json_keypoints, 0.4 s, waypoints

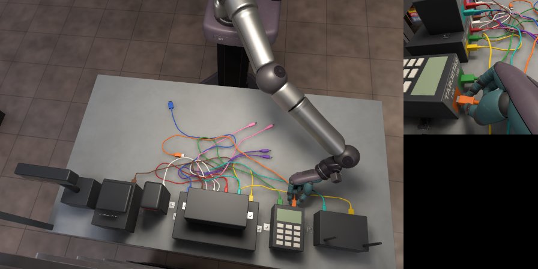R 685 314 839, 71 -6 -70, -16 -98 -8, 0, tips 11 38 124, 15 61 126, 7 46 63, -10 43 55, -22 42 51. Base. Camera 942 97 1950, -38 -13 -91, -17 98 -7
{"arm": {"points": [599.5, 320.4, 922.8, 686.8, 323.4, 839.8, 683.6, 303.8, 838.1], "thumb": [10.5, 38.3, 123.5], "index": [15.3, 60.8, 126.3], "middle": [6.7, 45.7, 62.7], "ring": [-9.9, 43.3, 55.3], "little": [-21.7, 41.8, 50.6]}, "base": [0.0, 0.0, 0.000]}

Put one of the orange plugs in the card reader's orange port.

{"arm": {"points": [608.6, 315.6, 922.9, 696.5, 319.2, 840.7, 693.4, 299.5, 838.9], "thumb": [19.8, 72.0, 107.1], "index": [23.4, 23.9, 107.1], "middle": [6.5, 45.0, 62.5], "ring": [-10.2, 43.2, 55.5], "little": [-21.2, 41.8, 51.0]}, "base": [0.3, 0.1, 0.000]}
